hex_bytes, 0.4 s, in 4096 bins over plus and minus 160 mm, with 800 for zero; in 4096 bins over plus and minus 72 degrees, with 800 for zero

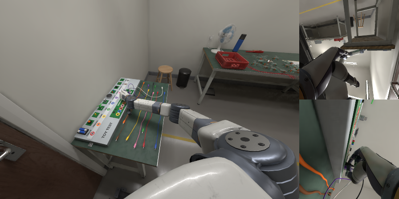R -192 580 659, 17 43 89, -98 -6 21, 0, tips 16 35 106, 18 55 110, 6 45 62, -10 43 56, -22 42 51. L -262 700 -181, -17 -70 69, -62 -47 -63, 96, tips 15 12 123, 21 -106 124, 4 -106 125, -13 -107 122, -28 -104 102. Base. Head -30 44. Camera 1376, 0 70 72, 100 0 0

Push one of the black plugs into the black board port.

78D8217C2800800800FFF800800800800800800800800800800800800800800800800800800800800800000800800800800800800800800800800800800800800800800800800800800
